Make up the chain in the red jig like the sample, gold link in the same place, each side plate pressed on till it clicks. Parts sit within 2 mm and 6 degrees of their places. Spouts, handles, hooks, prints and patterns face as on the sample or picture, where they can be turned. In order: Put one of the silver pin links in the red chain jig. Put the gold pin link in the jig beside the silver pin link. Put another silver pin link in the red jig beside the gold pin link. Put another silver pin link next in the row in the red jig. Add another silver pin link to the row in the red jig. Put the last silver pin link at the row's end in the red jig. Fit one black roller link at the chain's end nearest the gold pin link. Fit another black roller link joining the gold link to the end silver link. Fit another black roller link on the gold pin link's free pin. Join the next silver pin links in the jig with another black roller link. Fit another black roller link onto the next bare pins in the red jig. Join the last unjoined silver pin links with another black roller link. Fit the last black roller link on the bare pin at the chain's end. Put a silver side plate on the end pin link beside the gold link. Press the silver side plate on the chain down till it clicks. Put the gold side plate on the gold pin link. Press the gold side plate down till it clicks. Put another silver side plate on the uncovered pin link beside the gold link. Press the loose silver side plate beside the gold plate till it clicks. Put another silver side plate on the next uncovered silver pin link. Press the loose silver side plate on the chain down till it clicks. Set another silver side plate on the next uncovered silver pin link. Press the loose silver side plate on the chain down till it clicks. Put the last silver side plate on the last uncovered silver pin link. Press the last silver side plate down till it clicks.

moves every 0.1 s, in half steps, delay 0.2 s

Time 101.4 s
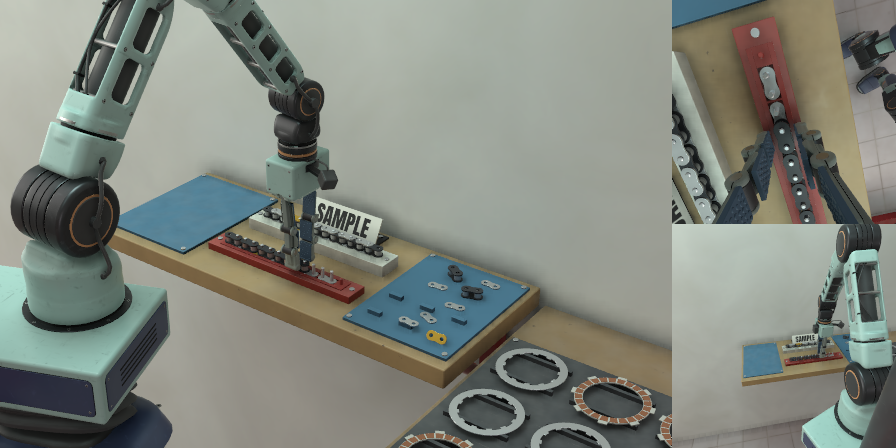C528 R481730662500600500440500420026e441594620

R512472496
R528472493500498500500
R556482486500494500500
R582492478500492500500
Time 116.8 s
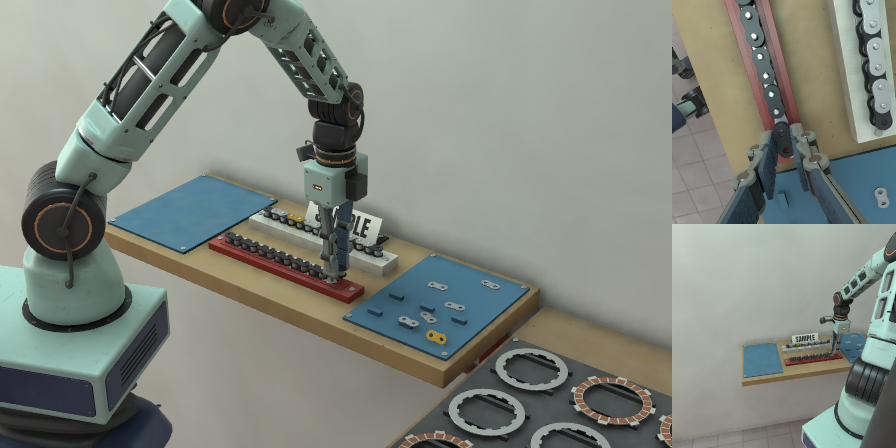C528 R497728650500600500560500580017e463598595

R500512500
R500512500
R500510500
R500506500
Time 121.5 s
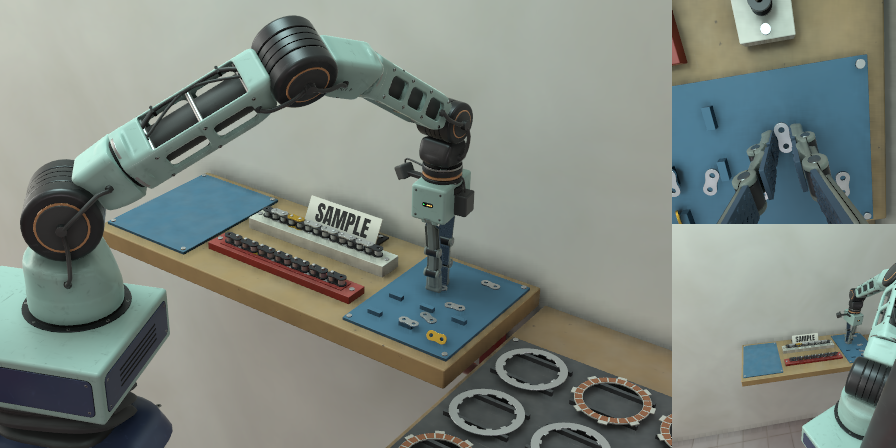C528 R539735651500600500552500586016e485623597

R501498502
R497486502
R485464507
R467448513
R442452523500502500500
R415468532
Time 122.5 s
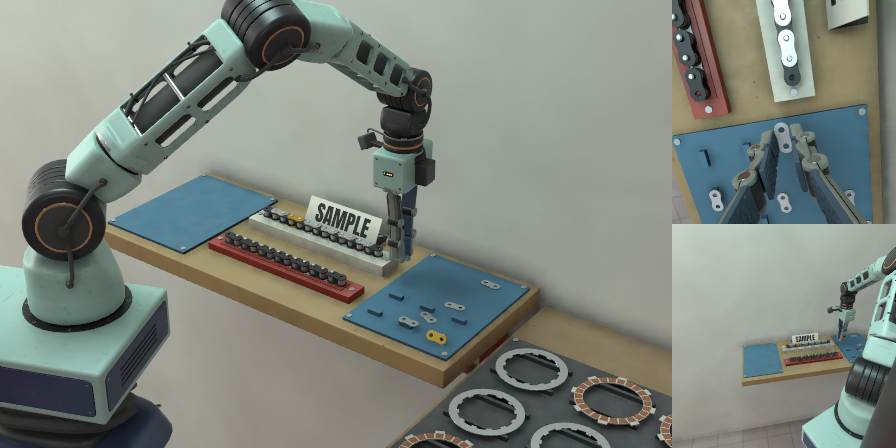C528 R520724658500600500553500585015e475610597

R386500542501504502500
R386500542501504502500
R386500542500506503500
R386500542500506503500
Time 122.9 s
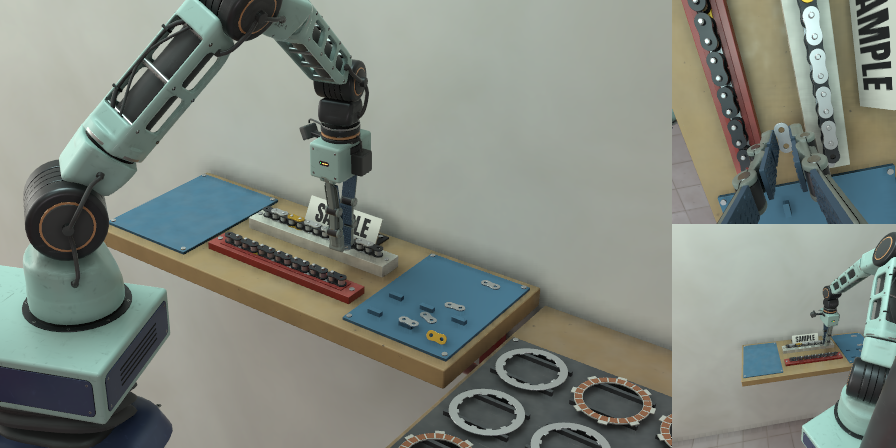C528 R496724667501600500556500583015e465602603

R388500543
R393500542500502500500e466490532
R409502534500502500500
R433504525501502502500
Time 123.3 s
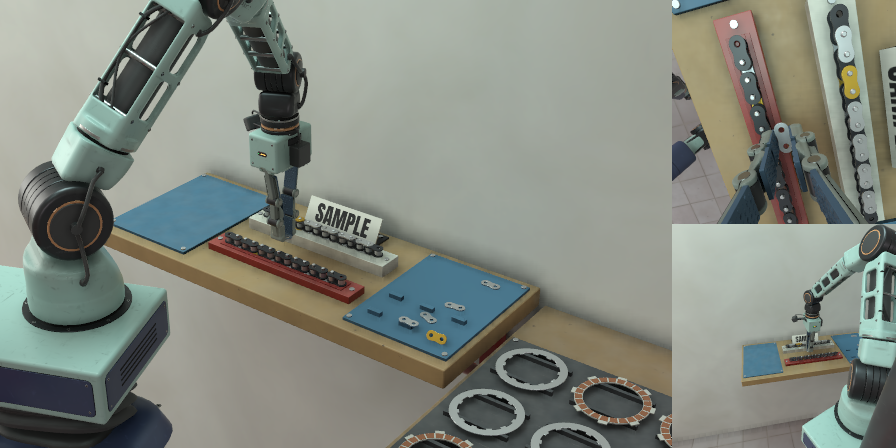C528 R471724676500600500559500581015e455598610

R463510514
R484514505
R496510501
hold
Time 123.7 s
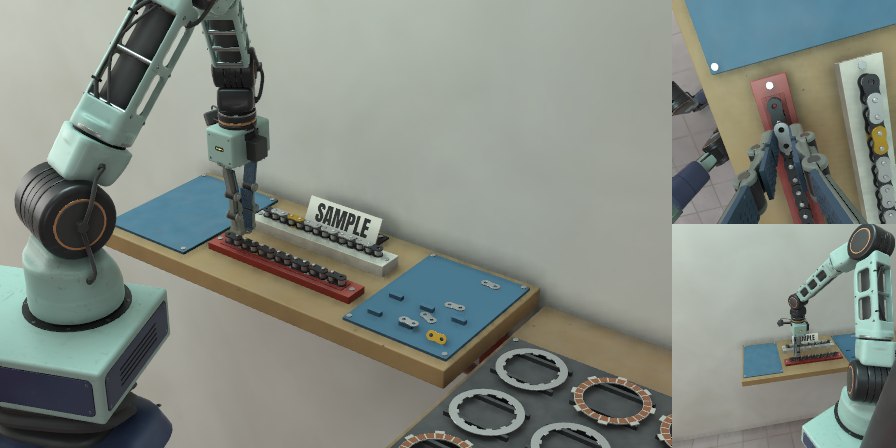C528 R456725681500600500560499580015e451597616

hold
hold
R502502499
R502506499
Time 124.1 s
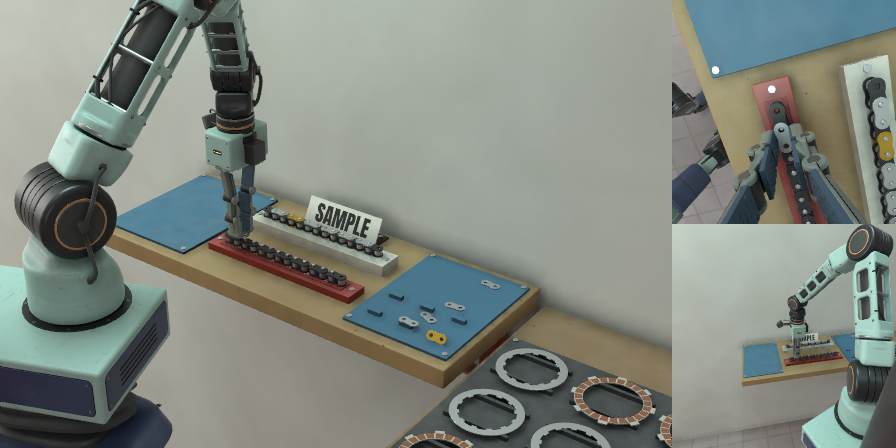C528 R455726681500600500560500580015e451597616

R502506499
R500506500
R500506500
R500506500500500500506
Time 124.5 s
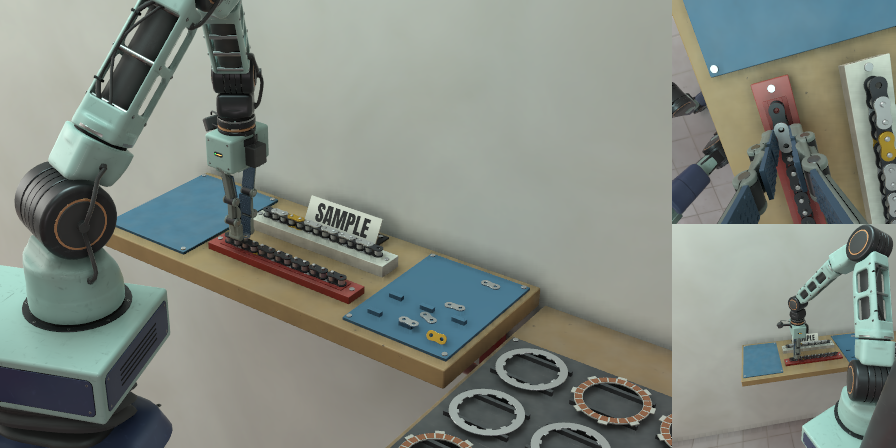C528 R455727681500600500560500580015e451598616

hold
hold
hold
hold
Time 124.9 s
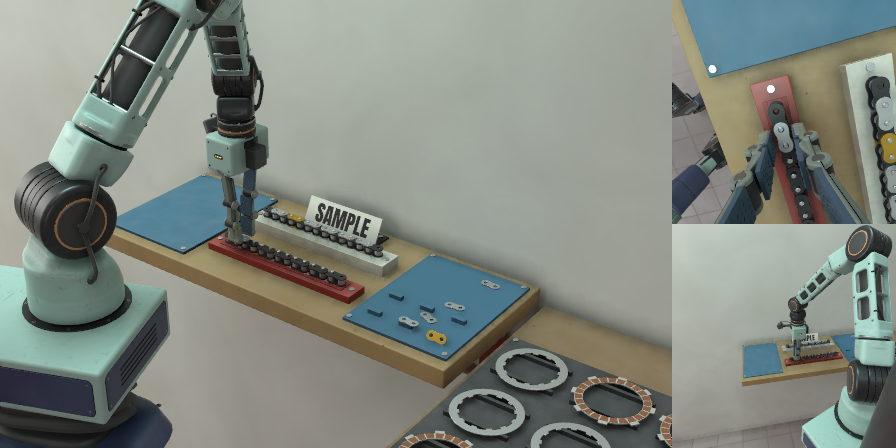C528 R455728681500600500560500580021e452598617

R500498500
R500494500500500500488
hold
hold
hold
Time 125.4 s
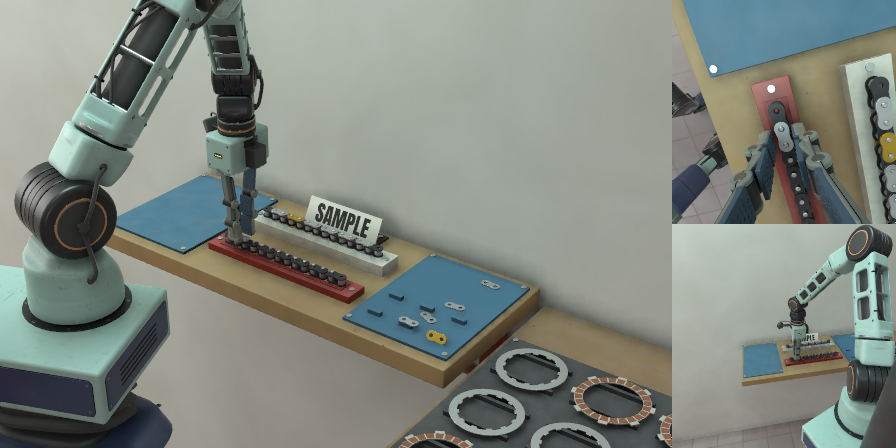C528 R455728681500600500560500580017e451598617

R500502500
R500506500
R500512500
R500518500
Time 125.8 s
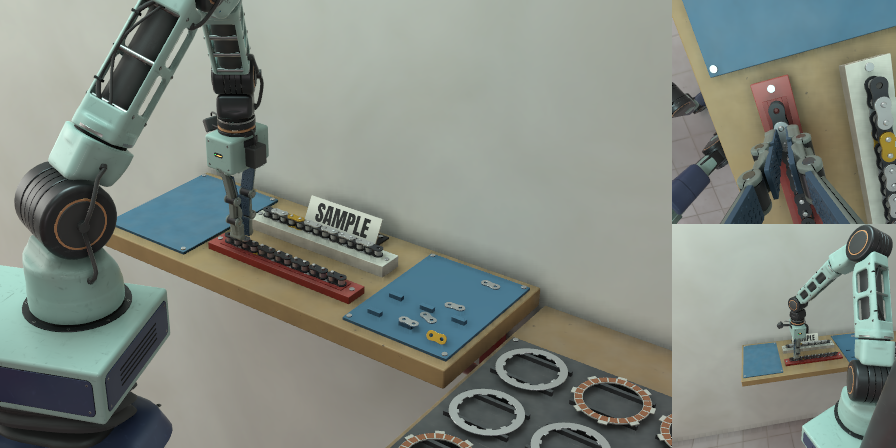C528 R455728681500600501560500580009e452598617

R500526500
R500536500
R500542500
hold
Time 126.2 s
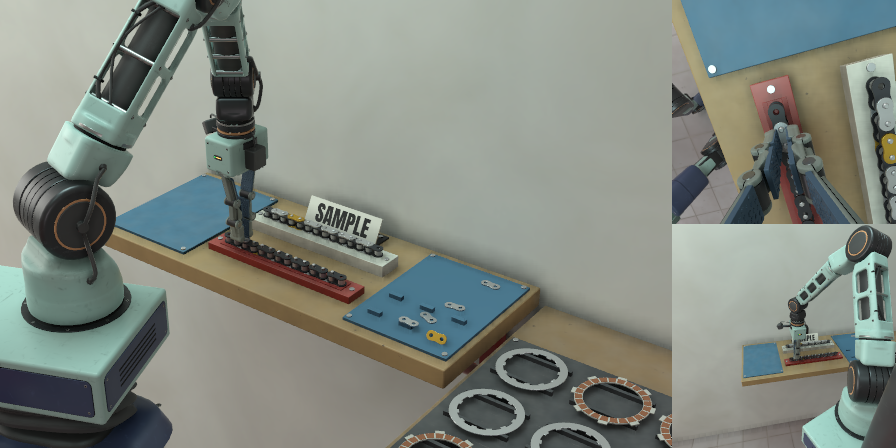C528 R455729681500600501560499580009e452598618

hold
R500532500
R500520500
R502500499498502501500
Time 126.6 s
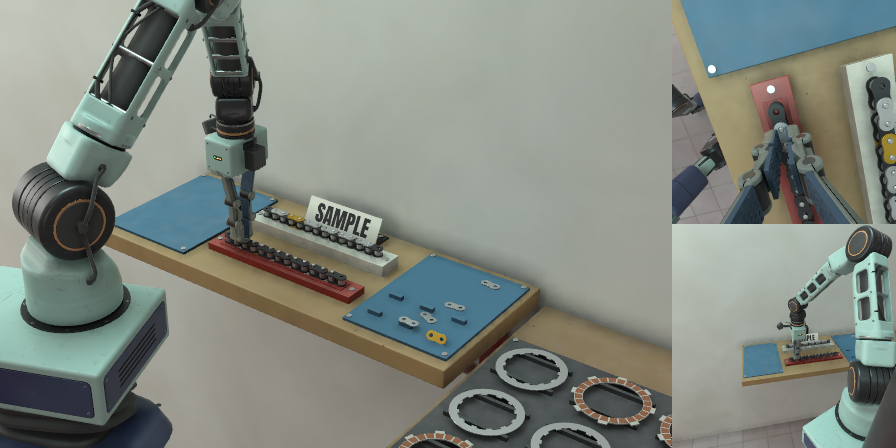C528 R455729681500600501560499580009e452599618

R506480495
R521470481500508500500
R538474465500514500535
R562490443500524500500
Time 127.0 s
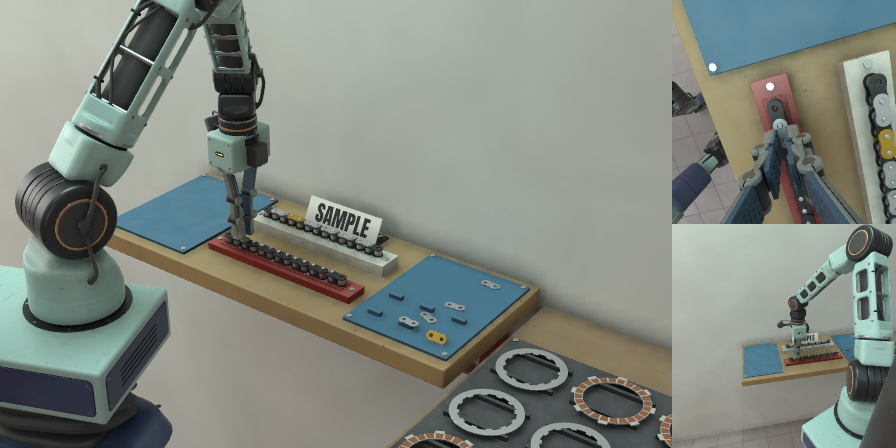C528 R457725680500600500562500578009e451597615

R579498429500532500500
R590500421500542500500
R591500418500550500500
R592500417500558500500
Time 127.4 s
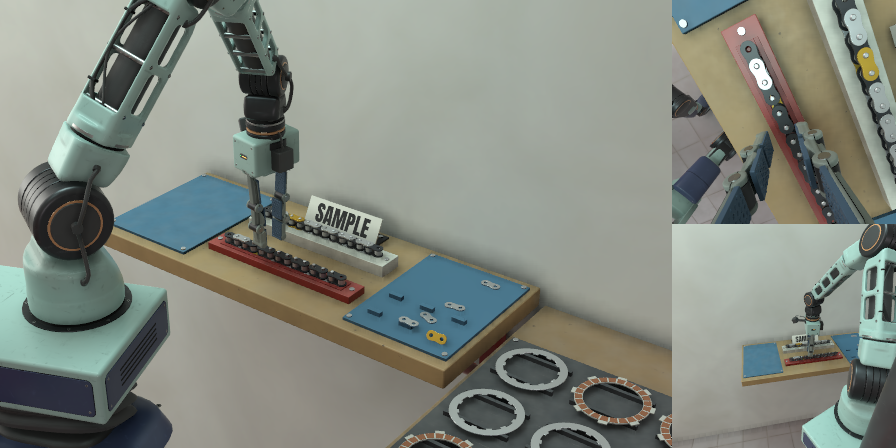C528 R471724668500600500576500565035e451594608

R594500415497566500500e515500465
R593500418497568500500
R592500419499568498500
R592500417499568498500
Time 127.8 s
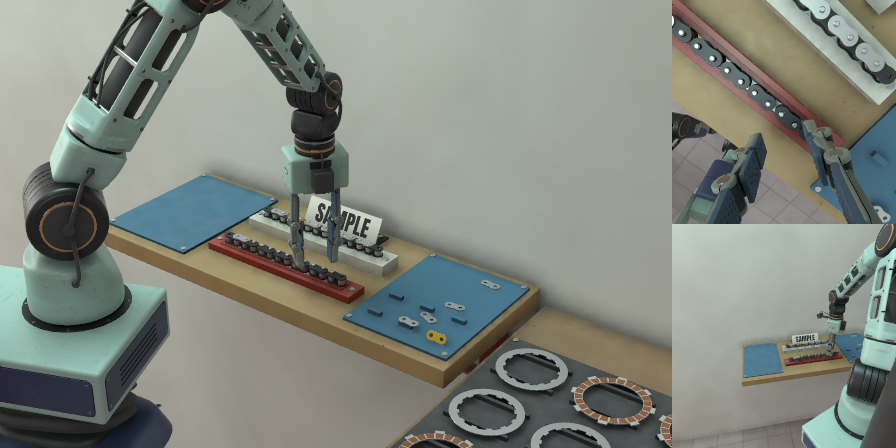C528 R491724650499600500597501525044e454593599

R591500415499566498500
R594502415499562498500
R591502418499554498500
R589500419499546498500
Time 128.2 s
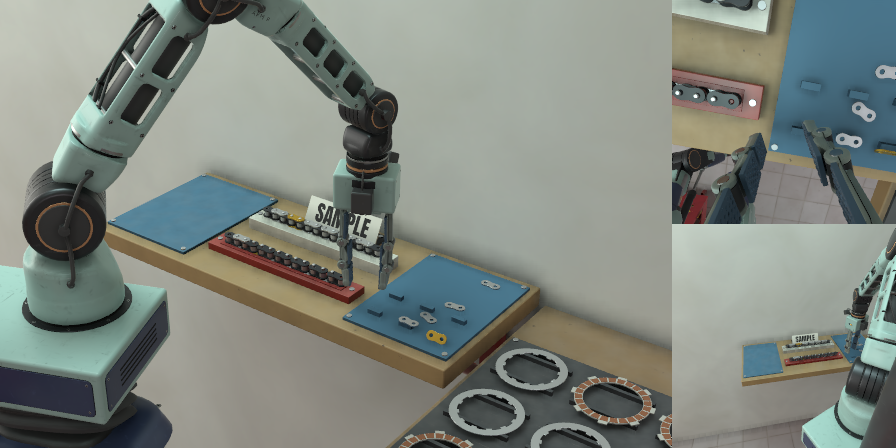C528 R511724632499600500597501475044e459595594

R583500424499536498500
R570506437499526498500
R549512456500518500500
R529516475499510498500
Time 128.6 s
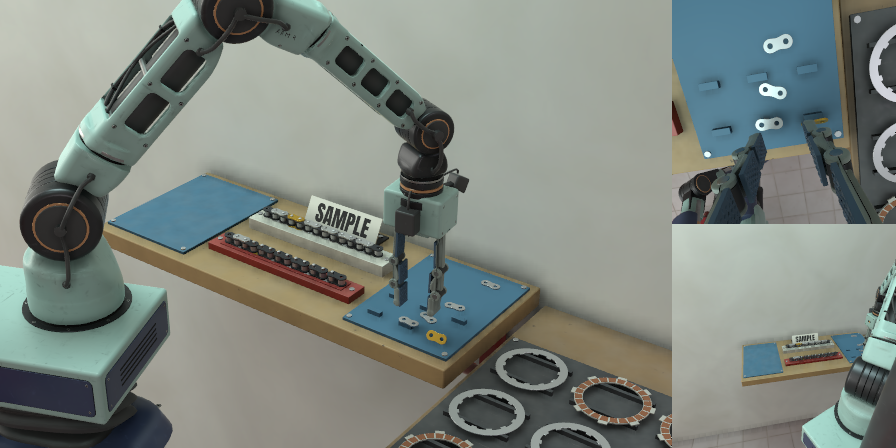C528 R530724616499600500584500446044e466600589

R511516491499504498500
R502510499
hold
hold
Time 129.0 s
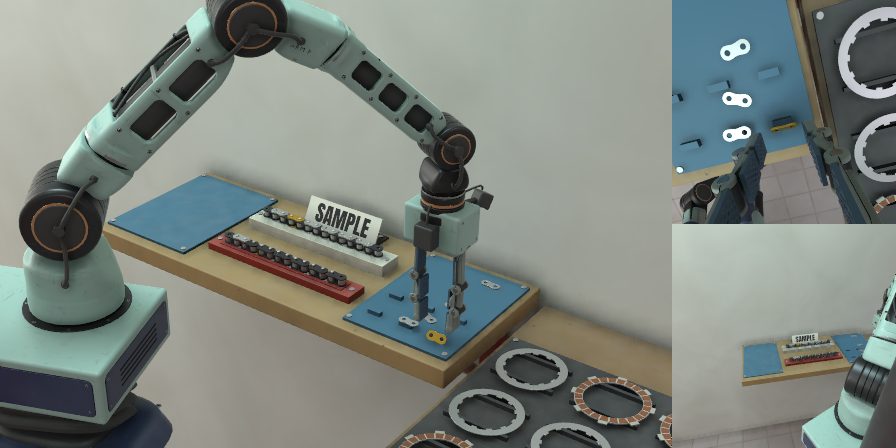C528 R535727611499600500580501440044e471603587

hold
R501508502e505504493
R501518502
R501528502
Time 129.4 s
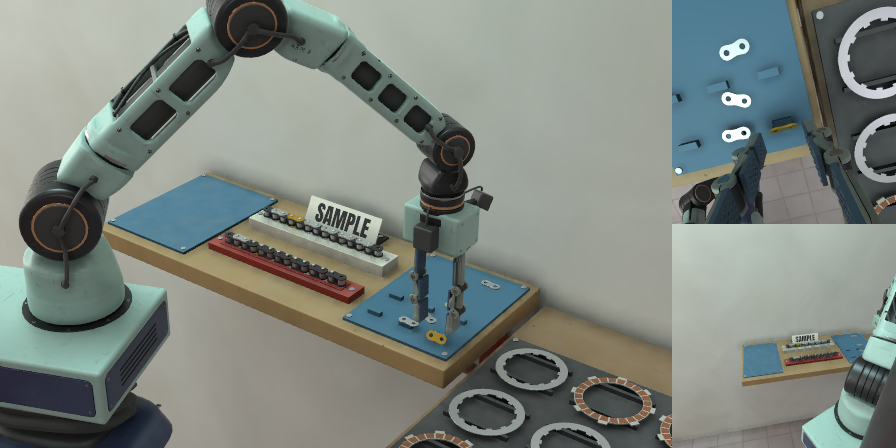C528 R535727611499600499580500440044e471604588

R501530502
R500524500
R499516498
R500506500
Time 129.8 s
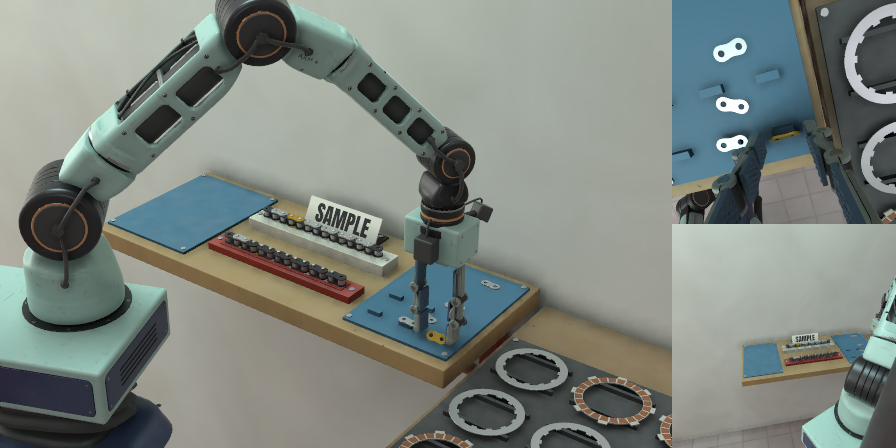C528 R536733611499600499580500440044e473606587

hold
R500500500500500500488
R500500500
hold
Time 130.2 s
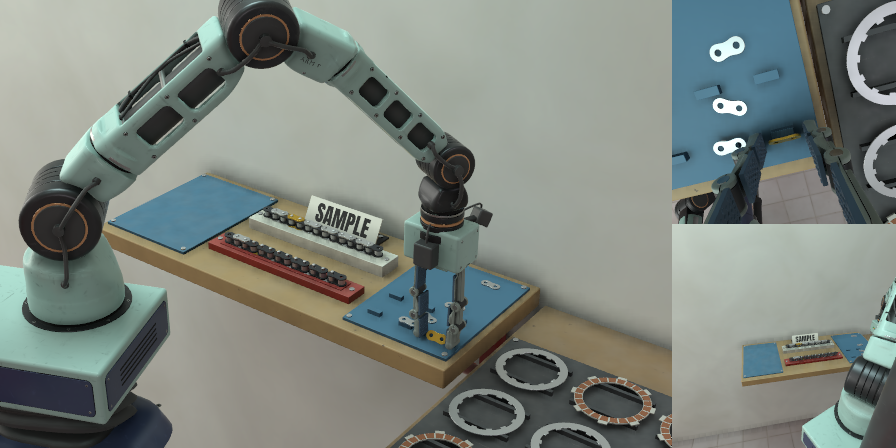C528 R536734611499600499580500440044e474607588

hold
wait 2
R500490500
R500480503
R497480515
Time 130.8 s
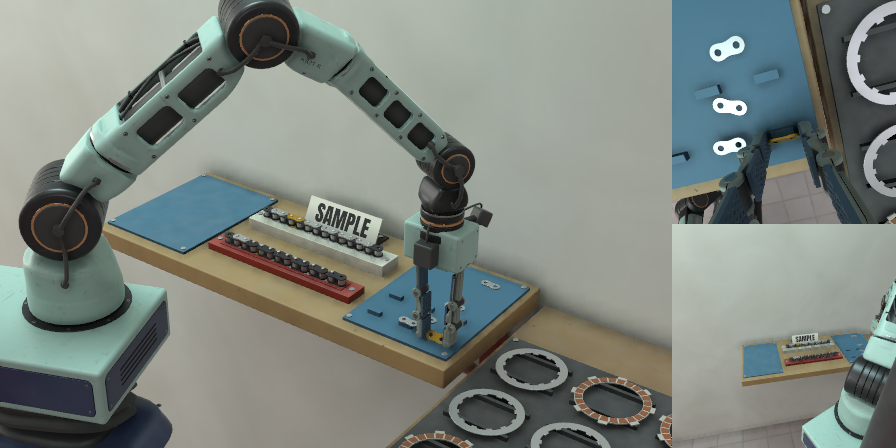C528 R536734611499600499580500440034e474607588

R493488533
R489494567
R486498598
R483502608
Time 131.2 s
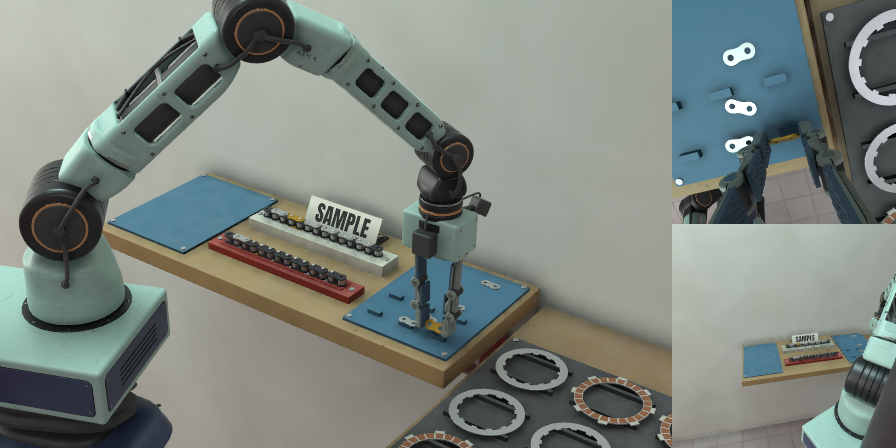C528 R535731615499600500580500440034e472606589

R484502599
R489506570
R494512541
R498518517
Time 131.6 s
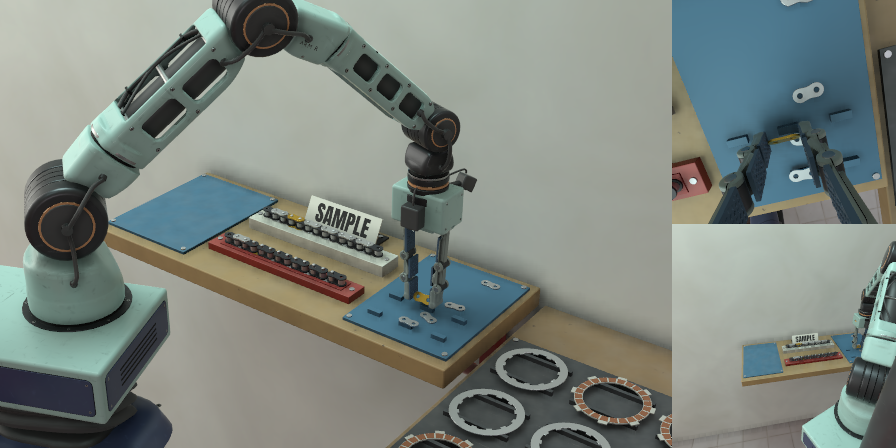C528 R531731636499600499580500440034e472608600

R499518506502500499510
R499512498
R499504498
hold
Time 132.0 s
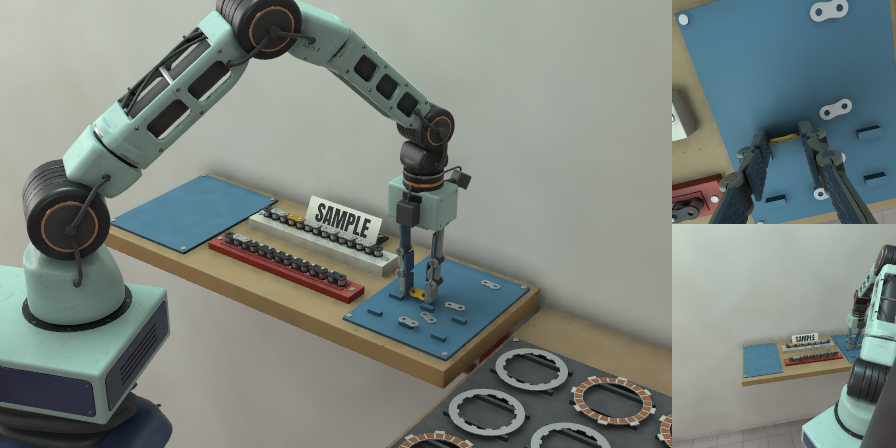C528 R530734642499600499580500440034e473610604

hold
hold
R500492500
R500484500
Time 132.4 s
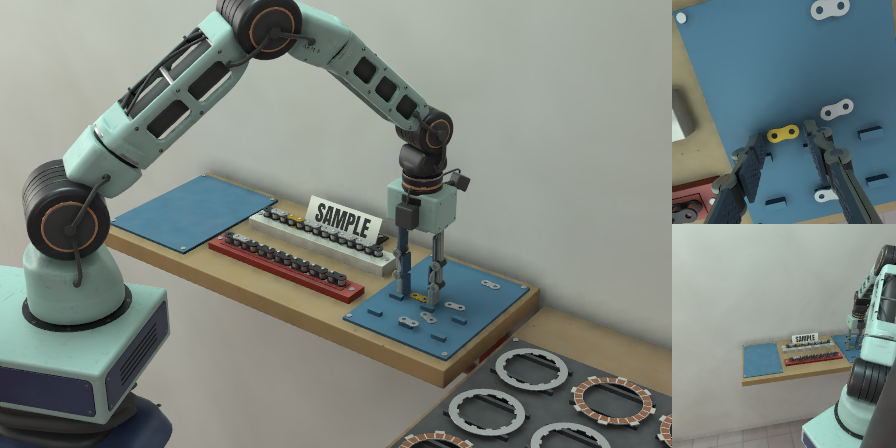C528 R530735642500600500580500440044e473610604

R500484500500490500500
R501490502500478500481
R501496502500460500500
R501498502500442500500
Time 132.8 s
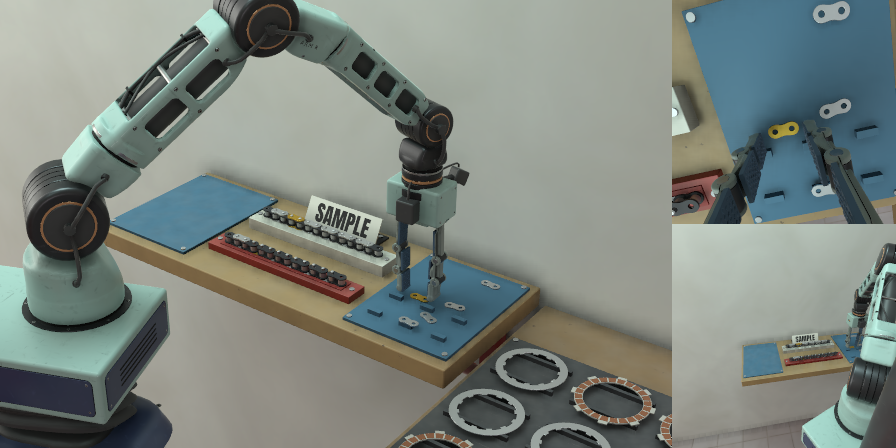C528 R530732642500600500583500444044e472609603

R500500500500428500500
R501500502501424502500e516510472
R501502502500422503500
R501502502500420500500
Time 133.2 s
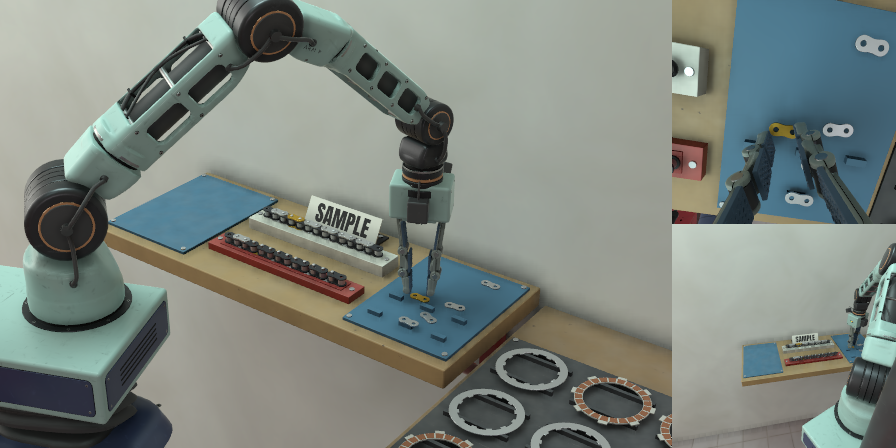C528 R530731642500600500599500486025e474609600

R501500504502420499500
R500500503500422500500
R501500502500426500500
R501502502500436500500
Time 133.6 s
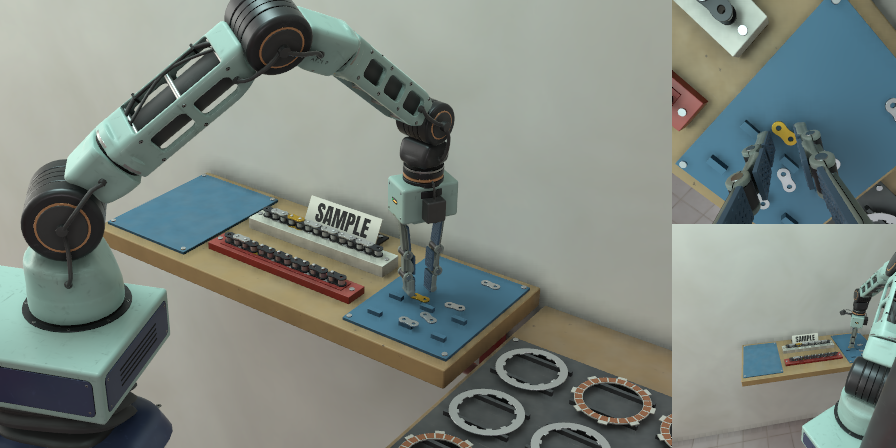C528 R531731642500600500589500545025e477611595

R500510500500454500500
R500520500500472500500
R500522500500486500500
R500518500500496500489
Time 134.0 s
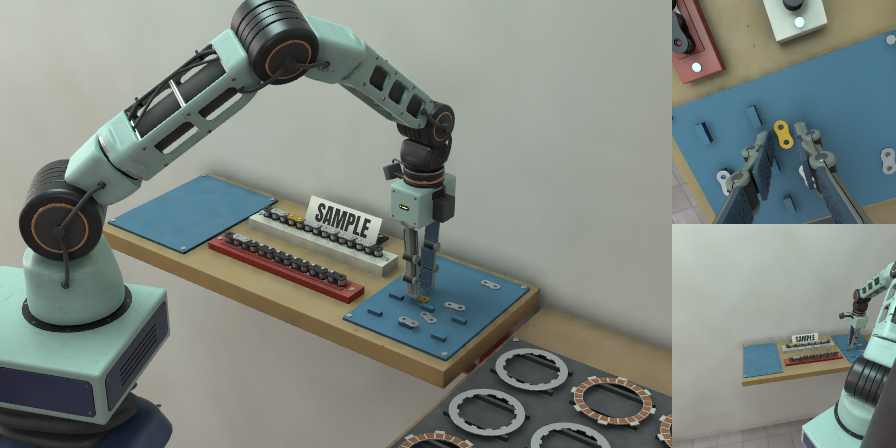C528 R531733642500600500564500577025e479613592

R500510500
hold
hold
hold
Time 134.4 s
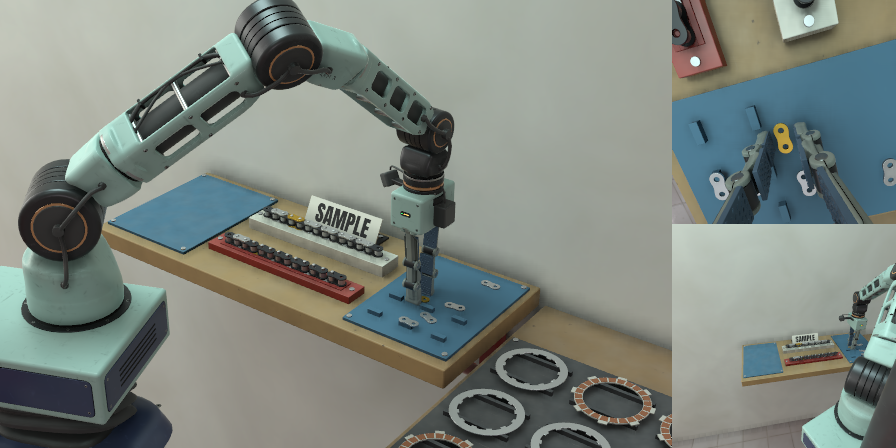C528 R531735643500600500561500580025e480615592

hold
R499508498500500500497
hold
hold
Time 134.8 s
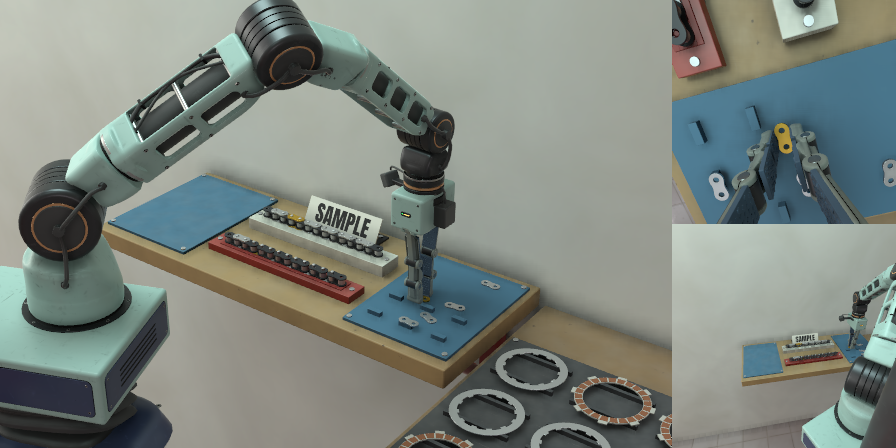C528 R531735643500600500561500580016e480615592

R499498498
R497486500
R488464507
R471448515
R446452528e467462501
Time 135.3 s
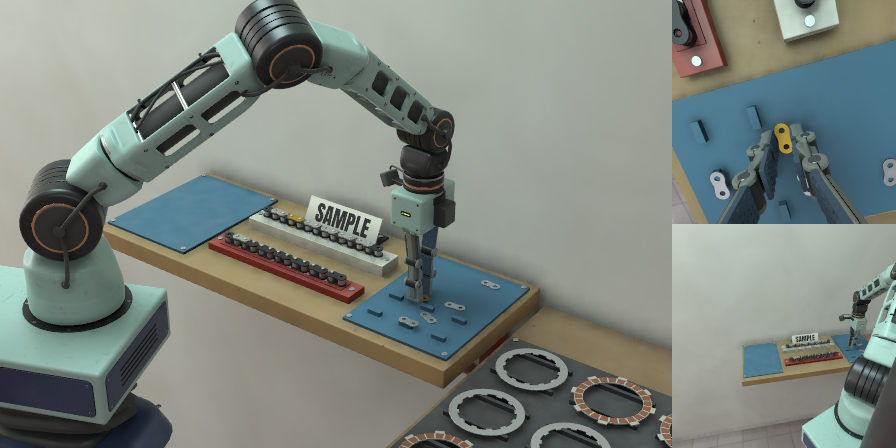C528 R531734643500600500560500580016e480614591

R420468541
R403484549
R393494555
R388500556
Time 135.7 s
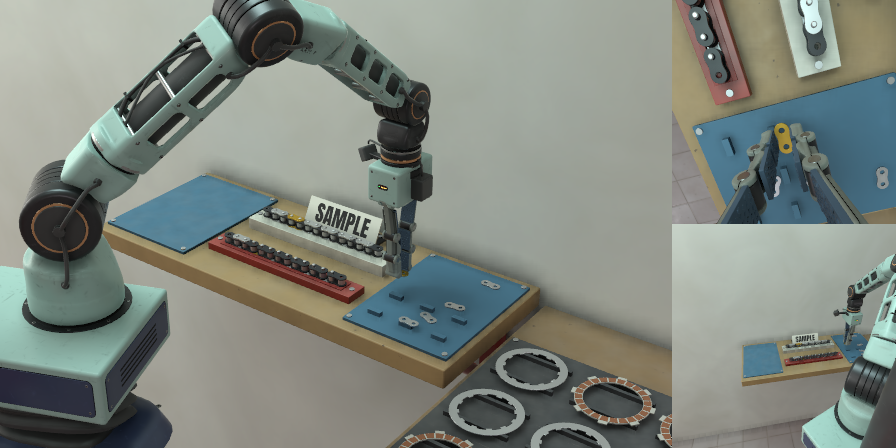C528 R520725648501600500561500580016e473606592

R391500556
R390500557
R388500556
R394500553
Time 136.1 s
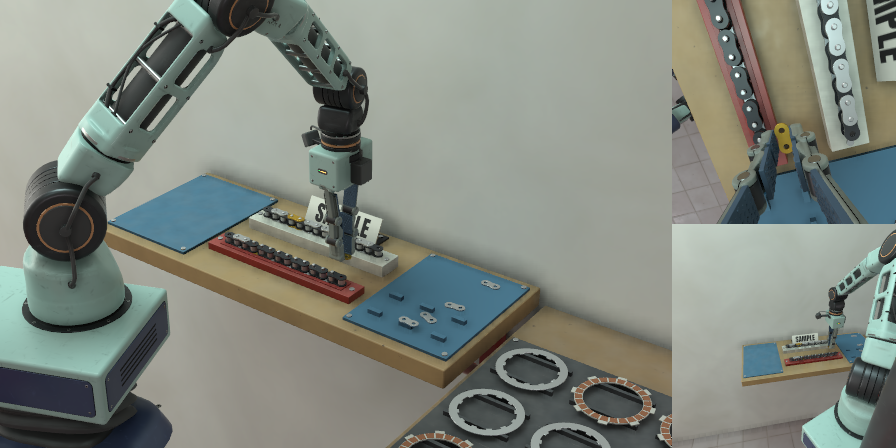C528 R496724659501600500561500580016e463599599

R397500551
R414502543
R433506535e490502523
R461512521e503506513
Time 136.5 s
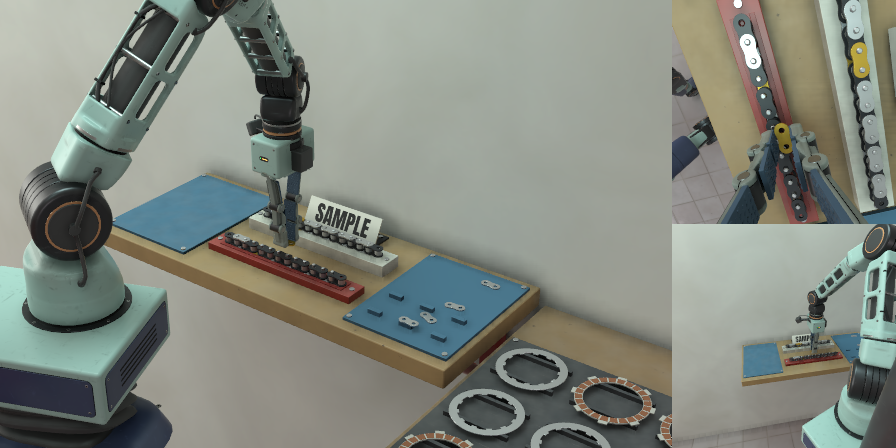C528 R473724671501600499561500580016e455596608

R483514508e505506509
R496508501501500502500e502502503
R500502500
hold
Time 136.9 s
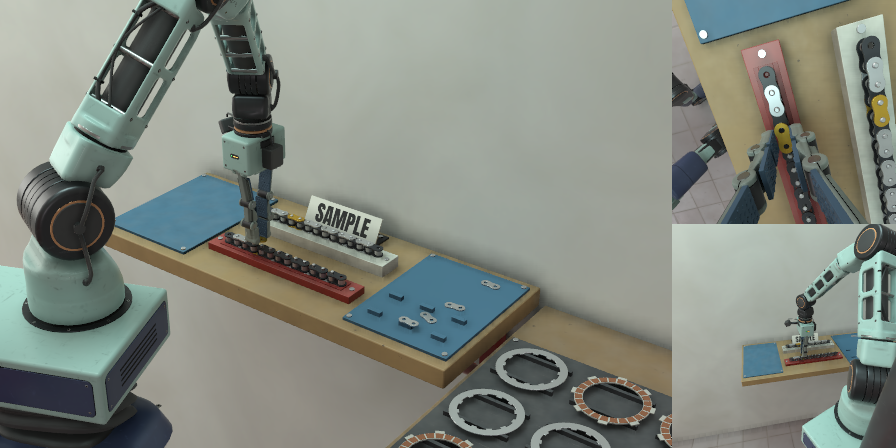C528 R463726675500600499561500580016e453597612

hold
R501506502
R501512502
R500512500
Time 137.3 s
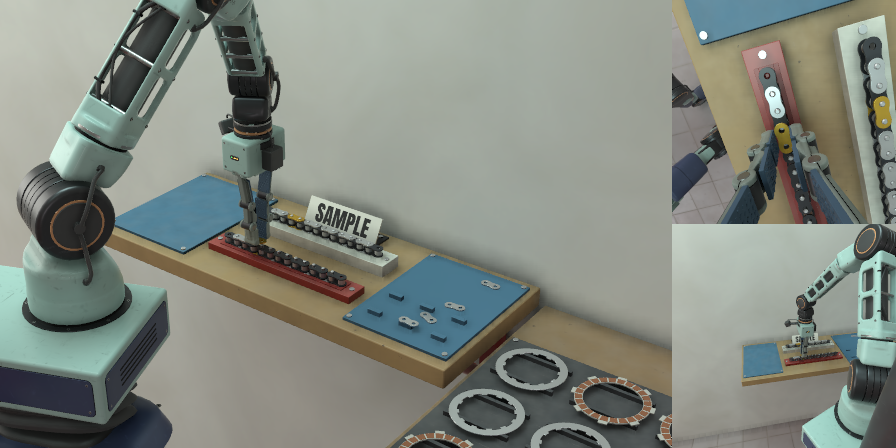C528 R463727676500600500561500580016e454597612

R500508500500500500510
R498506501500500500505
hold
hold
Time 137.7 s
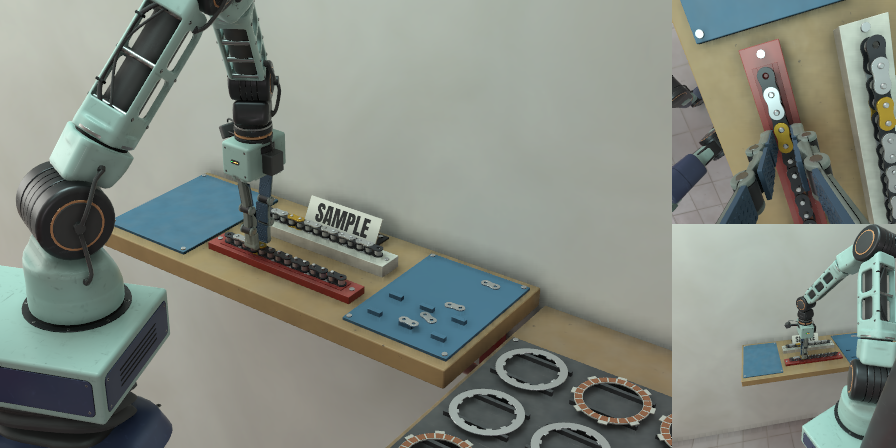C528 R463729676500600500561500579026e454598613

hold
R500496500
R500494500500498500488
hold
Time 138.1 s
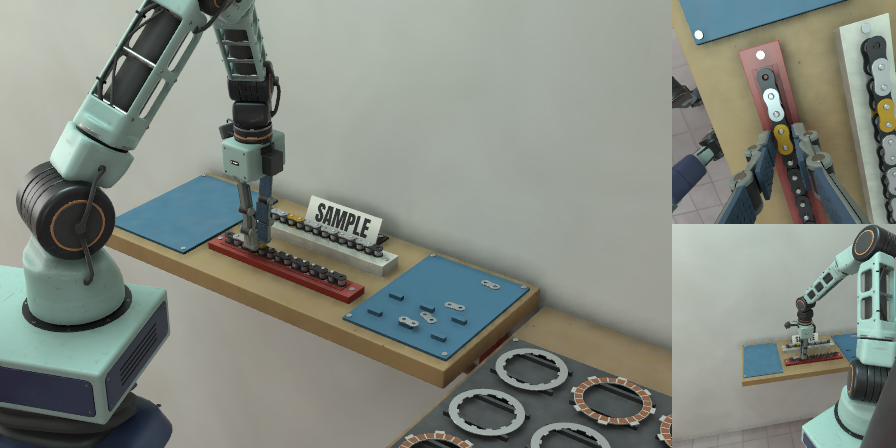C528 R462729676500600500561500580021e454598613

hold
R500500500
hold
R500504500
R500512500
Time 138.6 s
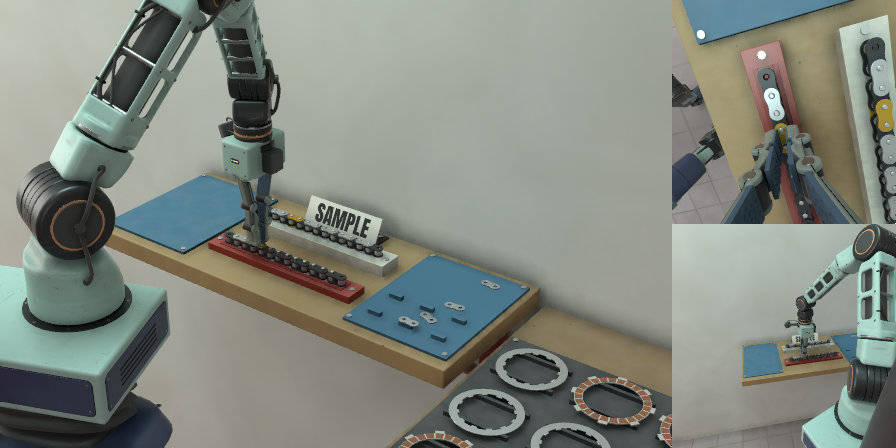C528 R462728676500600500560500580008e454598613

R500518500
R500526500
R500534500
R502540499
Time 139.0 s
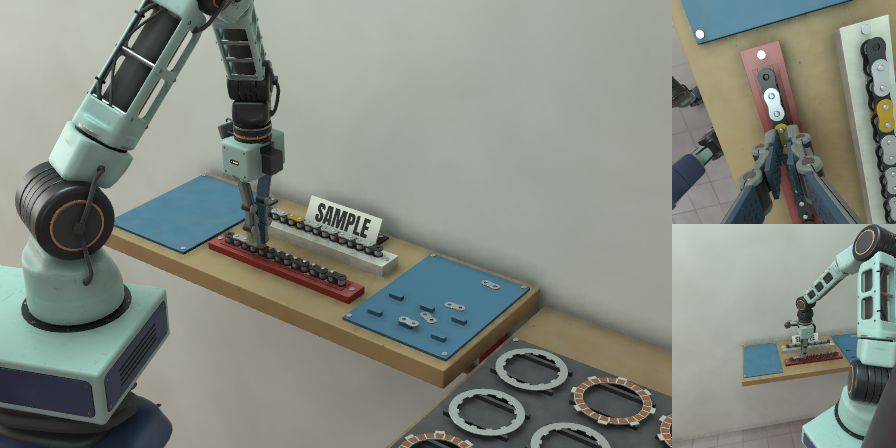C528 R462729676500600500560500580008e454598614

R502540499
hold
hold
R502530499
R502518499
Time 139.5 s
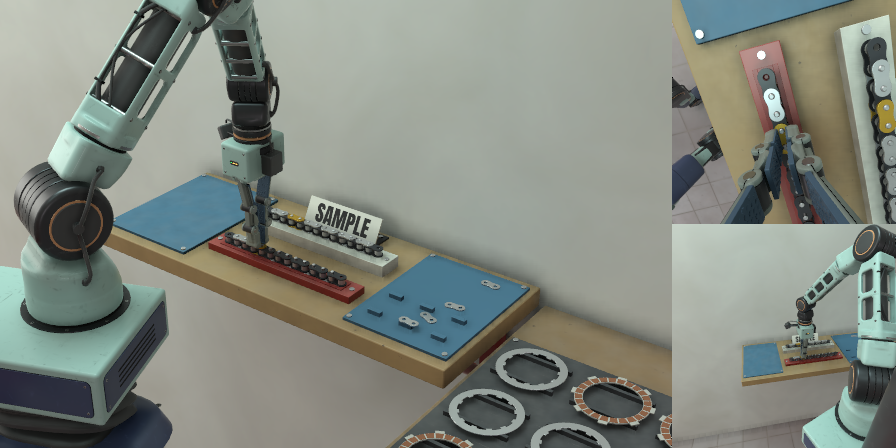C528 R462729676500600500560499580008e454598614

R503498498
R508478491500502500500
R525472477
R545478460500500500517
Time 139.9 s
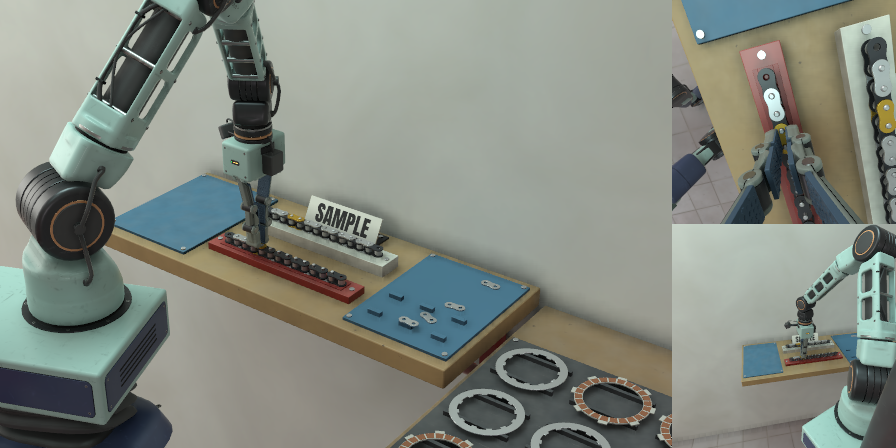C528 R463728676500600500560500580008e454598613

R566492442500500500500
R584498426500502500500
R592500417
R595500414500502500500
